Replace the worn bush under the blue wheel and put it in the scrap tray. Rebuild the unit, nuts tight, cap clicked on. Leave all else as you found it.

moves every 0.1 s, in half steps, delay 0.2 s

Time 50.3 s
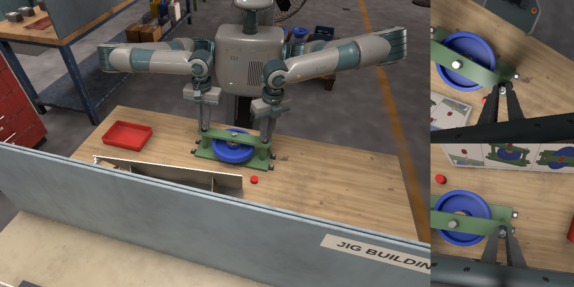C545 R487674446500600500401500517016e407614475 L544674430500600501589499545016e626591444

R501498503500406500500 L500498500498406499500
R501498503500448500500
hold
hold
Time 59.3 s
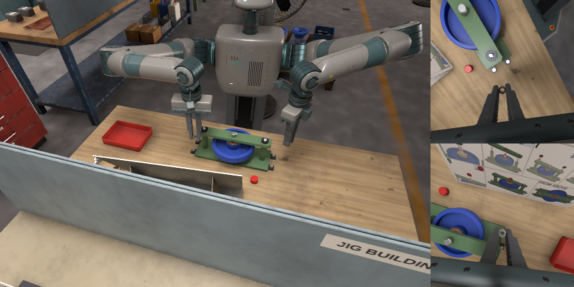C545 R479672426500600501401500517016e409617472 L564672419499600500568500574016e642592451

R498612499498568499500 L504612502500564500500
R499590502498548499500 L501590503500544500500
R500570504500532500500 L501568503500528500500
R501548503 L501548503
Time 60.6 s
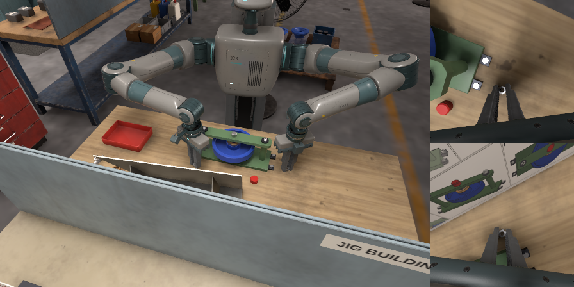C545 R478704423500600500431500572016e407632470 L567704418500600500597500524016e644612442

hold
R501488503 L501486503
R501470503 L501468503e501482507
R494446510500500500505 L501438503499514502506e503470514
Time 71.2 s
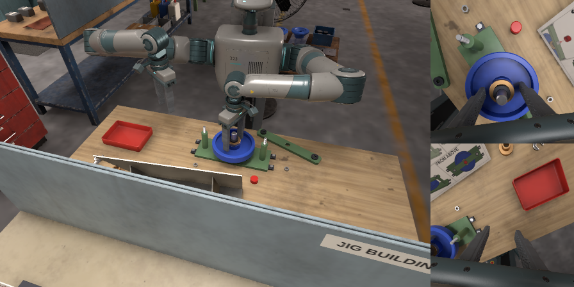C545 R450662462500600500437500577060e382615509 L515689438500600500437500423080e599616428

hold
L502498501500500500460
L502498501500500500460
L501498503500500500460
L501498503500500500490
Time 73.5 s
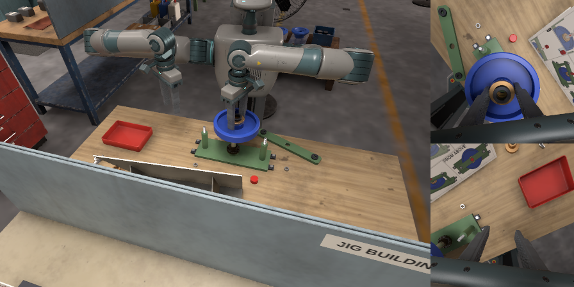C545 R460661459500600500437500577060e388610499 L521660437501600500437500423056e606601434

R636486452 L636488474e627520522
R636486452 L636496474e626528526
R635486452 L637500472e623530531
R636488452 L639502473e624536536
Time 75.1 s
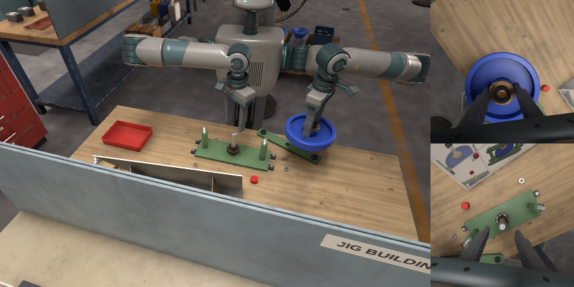C545 R516665438500600500437500577060e434601462 L581659424500600500437500423056e658613451

hold
hold
R495498502 L496492505
hold
L496492505
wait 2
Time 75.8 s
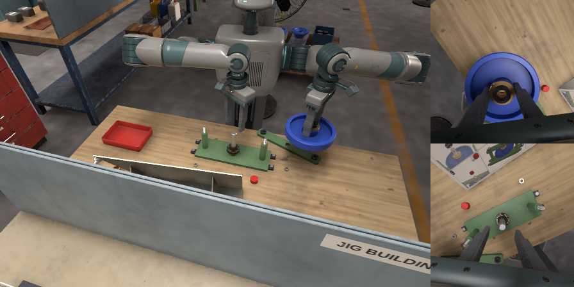C545 R516665438500600500437500577060e434601462 L581659424500600500437500423056e658613451

hold
R497520503
R497542503
R497578503
R497600503
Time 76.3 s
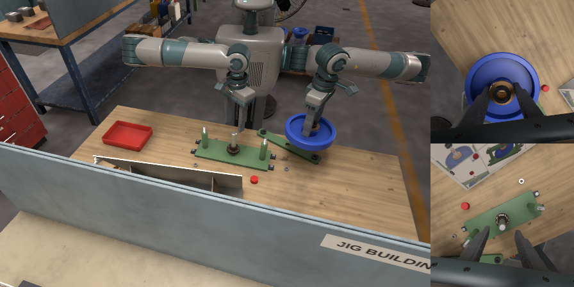C545 R516667438500600500437500577060e434603462 L580659424500600500437500423056e658613451

R498606504
R498594504e499550482
R498574504e502540486
R498558504
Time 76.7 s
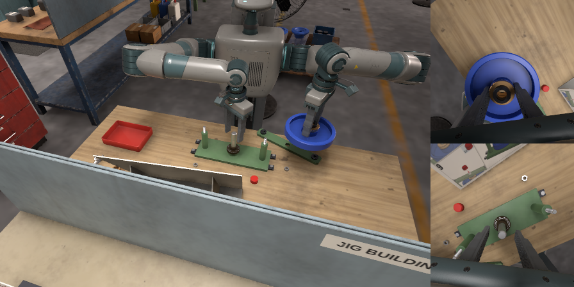C545 R515680438500600500437500577060e433610459 L580659424500600500437500423056e658613451

R498542504 L498492504
R497532501
R499520502
hold
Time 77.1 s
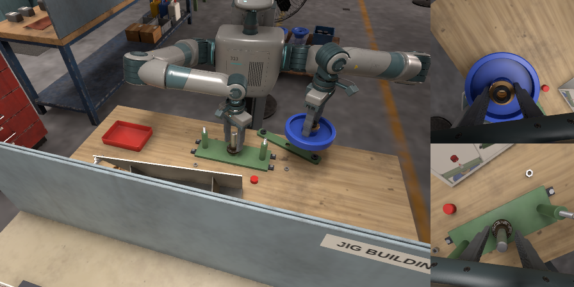C545 R515692438500600500437500577060e433616457 L580659424500600500437500423056e658613451

R498502504
hold
R497498503500500500460
R497498503500500500460
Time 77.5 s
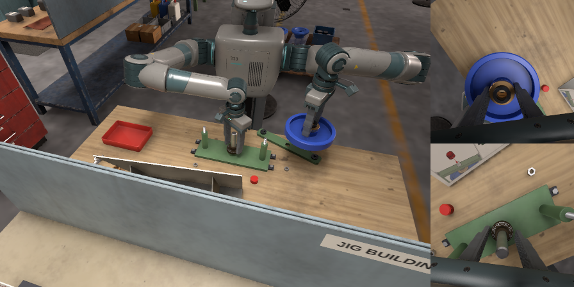C545 R515694438500600500437500577060e433617457 L580659424500600500437500423056e658613451

R499498502500500500460
R498498504499500502490
R498498504498500499490
R498498504500500500490
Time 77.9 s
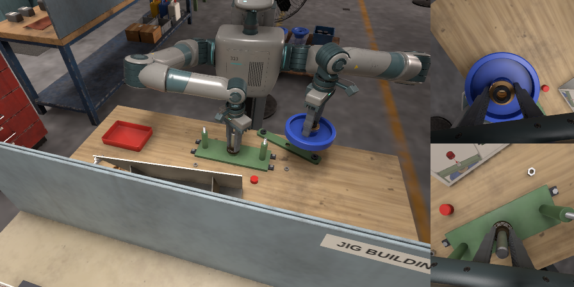C545 R515694438500600500437500577031e433617457 L580659424500600500437500423056e658613451

R498498504500500500500
hold
hold
hold
hold
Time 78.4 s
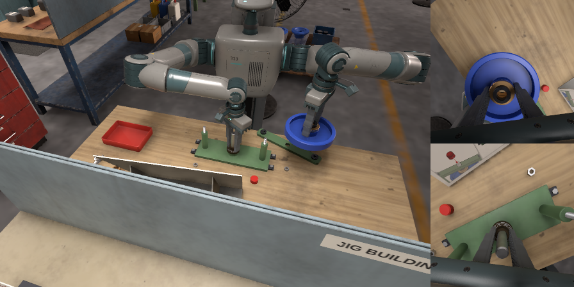C545 R515694438500600500437500577031e433617456 L580659424500600500437500423056e658613451

R498474504
R498448504
R498408504
R497378503e502436522
R494358504e501424529
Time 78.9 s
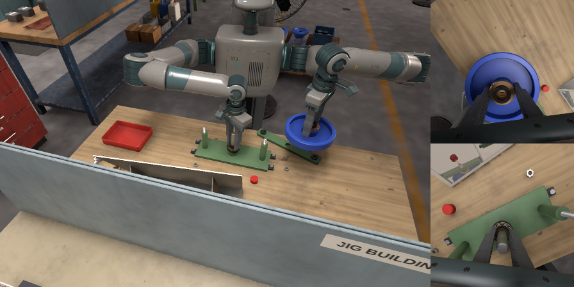C545 R515690438500600500437500577031e433616457 L580659424500600500437500423056e658613451

R484356507e494426534
R450382516e465446544
R408416525500498500500e428472555
R377456531e398500564
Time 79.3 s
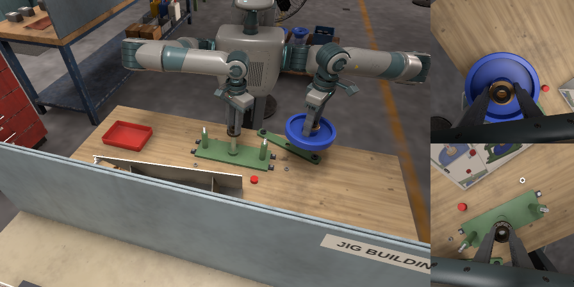C545 R514668438500600500437500577031e433604461 L581659424500600500437500423056e658613451

R360484535500498500500e385520569
R357502536500498500500e383532575
R357508538e384538582
R355512538502496501500e388542588
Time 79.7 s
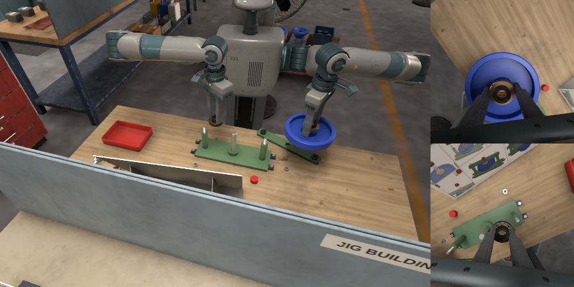C545 R495661442500600500436501577031e418602471 L580659424500600500437500423056e658613451

R354514539e395546593
R354516539501496503500e402548596
R355516538e409548601
R355516538499496502500e415552606
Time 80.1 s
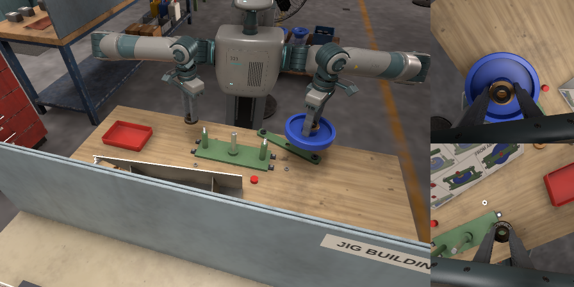C545 R472663448501600500434500576031e399608486 L580659424500600500437500423056e658613451

R356516536e423552609
R355516538500496500500e432556608
R357514538e441554607
R355514538e450550607
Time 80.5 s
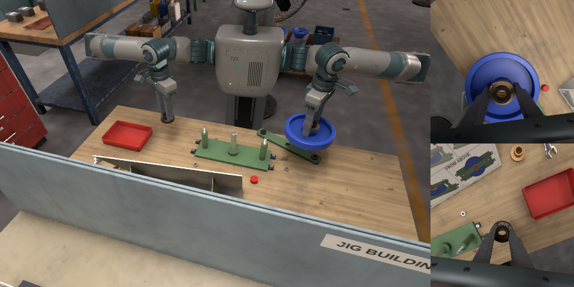C545 R448666453501600500433501574031e384616503 L580659424500600500437500423056e658613451

R357516538501498503500e457548604
R357524536e466544598
R364532535501496503500
R385544528
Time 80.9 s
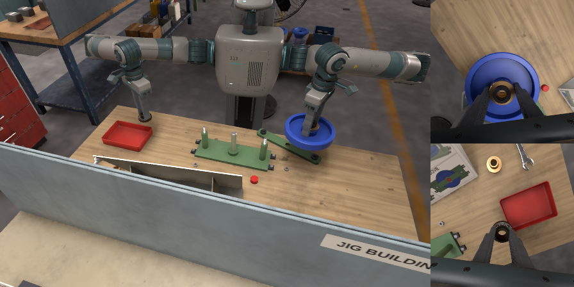C545 R424669459501600500432501573031e375625522 L580659424500600500437500423056e658613451

R410552524499498502500
R444550516
R473540508
R492524503
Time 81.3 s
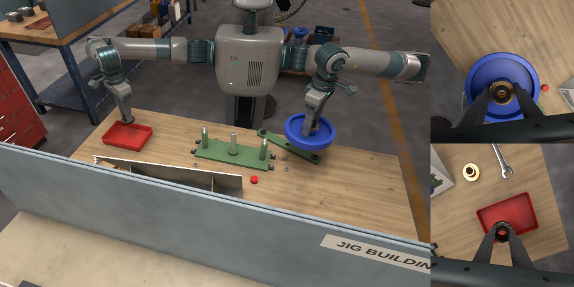C545 R406677463501600500431500572031e370632536 L580659424500600500437500423056e658613451

R499510502
hold
hold
hold
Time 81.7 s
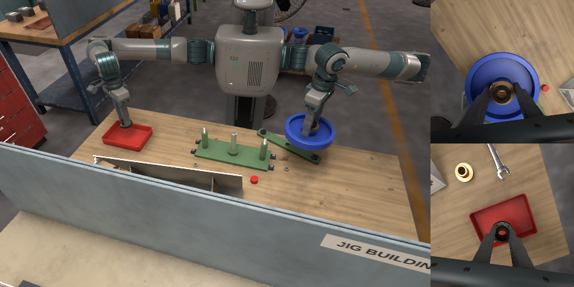C545 R403682464500600500431500572031e370635539 L580659424500600500437500423056e658613451

hold
hold
R506494500
hold
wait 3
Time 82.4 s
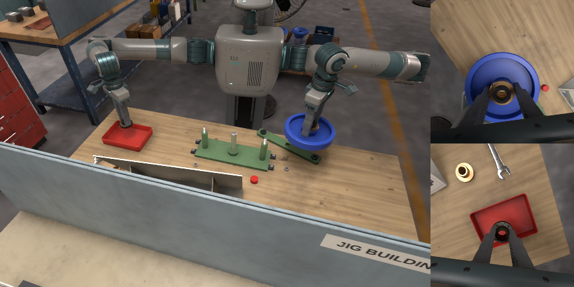C545 R404682463500600500431500572031e370635539 L580659424500600500437500423056e658613451

R497514503
R495534502
R492560503
R491576505
R492576503
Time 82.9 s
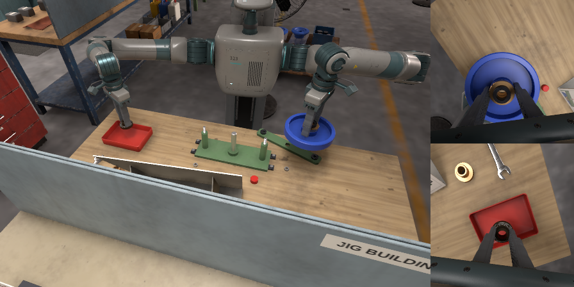C545 R403684463500600500431500572031e370636539 L580659424500600500437500423056e658613451

R497564503
R501546503
R501530503
R501516503
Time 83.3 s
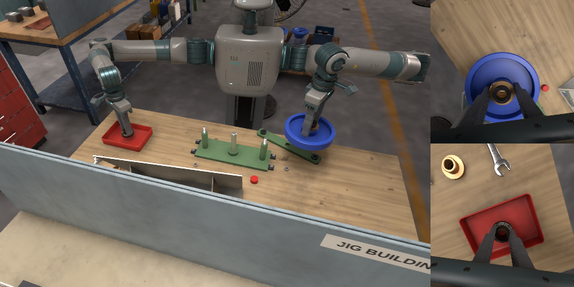C545 R402697463500600500431500572031e369640542 L580659424500600500437500423056e658613451

hold
hold
hold
hold
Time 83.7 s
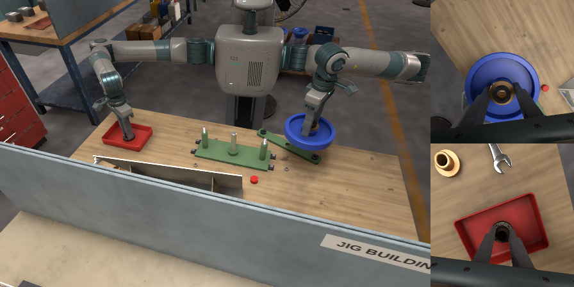C545 R402701463500600500431500572031e369640542 L580659424500600500437500423056e658613451

R501498503500500500515
hold
hold
hold
R502488501
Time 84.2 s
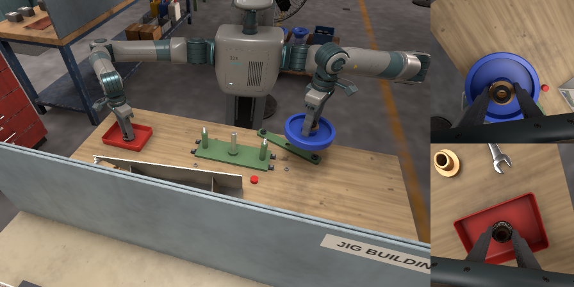C545 R402701464500600500431500572046e369640542 L580659424500600500437500423056e658613451

R502470501
R503446497
R502424490500500500503e504476476
R500414468500500500506e507464457
R499418435
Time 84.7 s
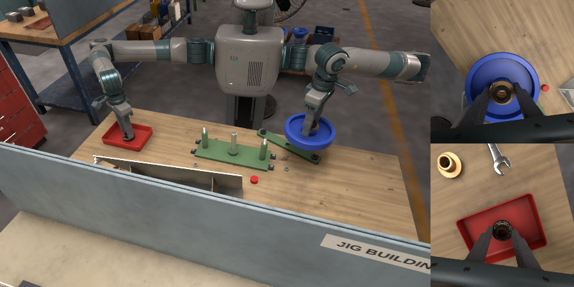C545 R402697463500600500431500572046e369640542 L580659424500600500437500423056e658613451

R498430406500500500503
R498444384
R497458376499500502504
R497466371499500502500
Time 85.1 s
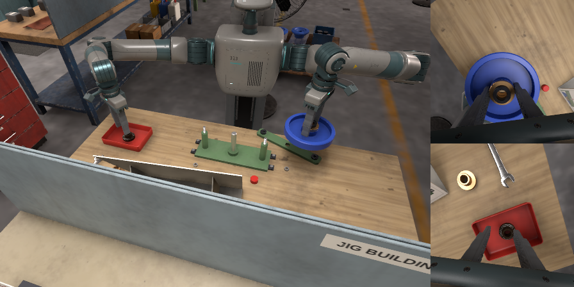C545 R402684455500600500431500572055e371634532 L580659424500600500437500423056e658613451

R497476371
R497484371e551478382
R498502384e549484397
R498522406
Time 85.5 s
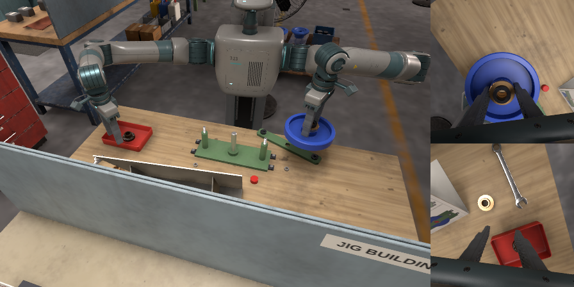C545 R401678434501600501431500572059e377629513 L580659424500600500437500423056e658613451

R498534436
R497536464
R497526486
hold
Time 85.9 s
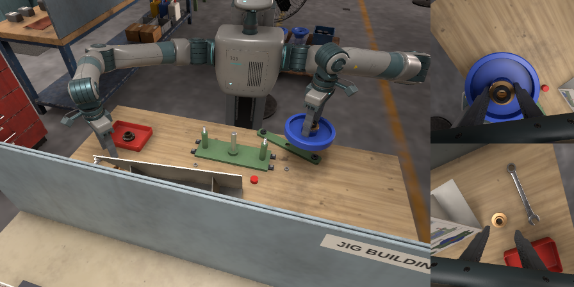C545 R401680417501600501431500572059e384627499 L580659424500600500437500423056e658613451

hold
R501500503
hold
hold
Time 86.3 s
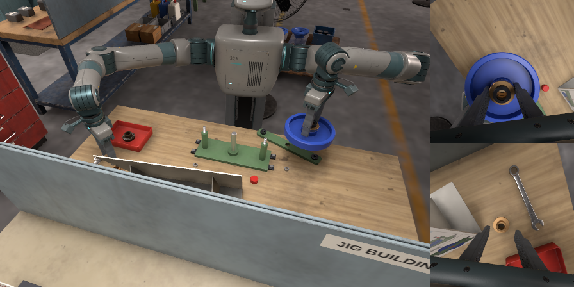C545 R401684415500600500431500572059e384629498 L580659424500600500437500423056e658613451

hold
R503516503
R505536504
R507558505
R507568505
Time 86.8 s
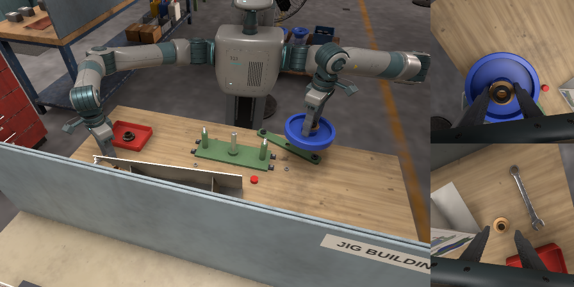C545 R401685415500600500431500572059e384629498 L580659424500600500437500423056e658613451

R505566504
R503556503
R503542503
R501530503
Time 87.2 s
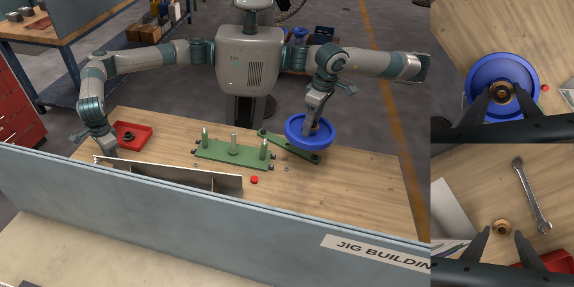C545 R402696415500600500431500572059e383634498 L580659424500600500437500423056e658613451

R501518503
hold
hold
hold
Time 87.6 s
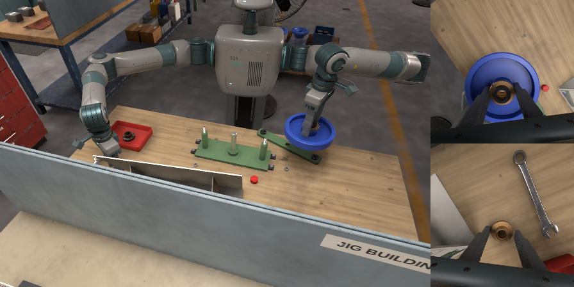C545 R402701415500600500431500572059e383636499 L580659424500600500437500423056e658613451

R501498503500500500460
R501498503500500500460
R501498503500500500460
R501498503500500500490
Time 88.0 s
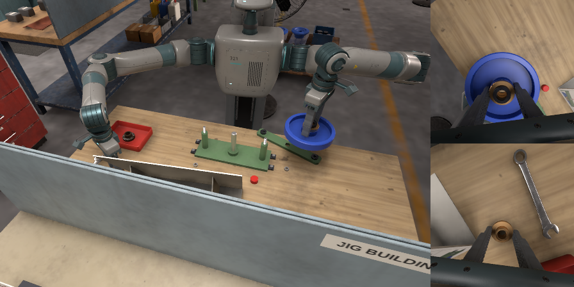C545 R402702415500600500431500572035e383637499 L580659424500600500437500423056e658613451

R501498503500500500490
R501498503498500499490
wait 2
R501498503500500500500
hold
